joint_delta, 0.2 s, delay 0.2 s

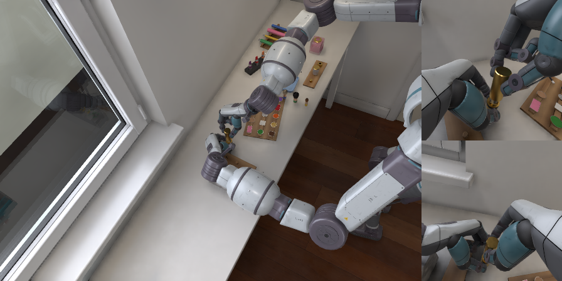R joints 97 11 -99 94 31 -74 118, 721 222 102, 9 33 -94, 96 -27 0, 9, tips 21 38 153, 23 78 155, 9 56 78. L joints 44 34 -16 81 83 -66 -7, 723 230 19, -26 -61 -75, -92 38 1, 8, tips 22 -38 152, 24 -78 155, 9 -56 79. Torso joints 482. Base. Camera 308 856 1275, 33 -41 -85, -89 -43 -14

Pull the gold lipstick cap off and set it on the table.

R504501505504505495496491t505525492i505474490m500500500 L500500499499499500500492t504470489i505532487m500500499 B500500500
